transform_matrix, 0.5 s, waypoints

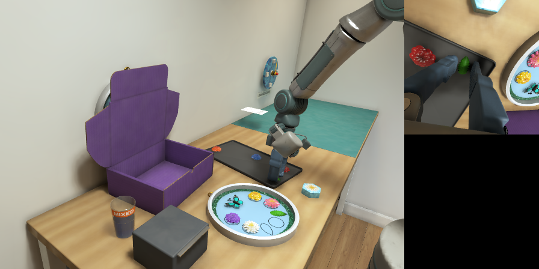R 493 -86 837, 0 14 -99, -7 99 14, 30. Base. Camera 162 686 1292, 60 -71 -37, -75 -66 5
matrix: -0.998 -0.069 -0.005 0.493 -0.069 0.987 0.145 -0.086 -0.005 0.145 -0.989 0.837; gripper: 0.030
base: 0.000 0.000 0.000

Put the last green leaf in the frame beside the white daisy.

matrix: -0.982 -0.187 -0.042 0.493 -0.191 0.952 0.240 -0.092 -0.005 0.244 -0.970 0.837; gripper: 0.019
